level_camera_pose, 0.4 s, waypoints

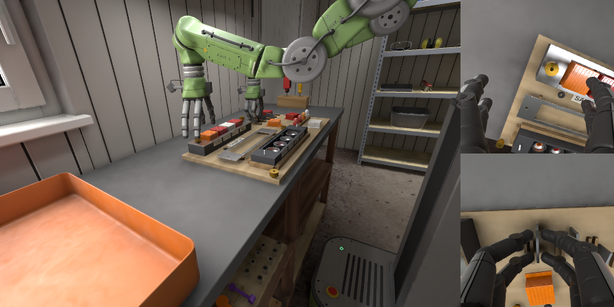R 103 255 1003, 0 100 0, 57 0 82, 9, tips 18 -12 146, 18 13 147, -18 13 146, -18 -12 146. L -106 184 640, 0 100 0, 23 0 97, 126, tips 18 74 147, 18 -74 147, -18 -74 147, -18 74 147. Base. Camera 1152, -2 40 92, 100 6 0
R526564501500600500557500582009t500500500i500500500m500500500r500500500 L474546410500600500523500597126t500500500i500500500m500500500r500500500 B500500500

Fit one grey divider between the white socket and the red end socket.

R526564501500600500557500582000t500504500i500495500m500495500r500504500
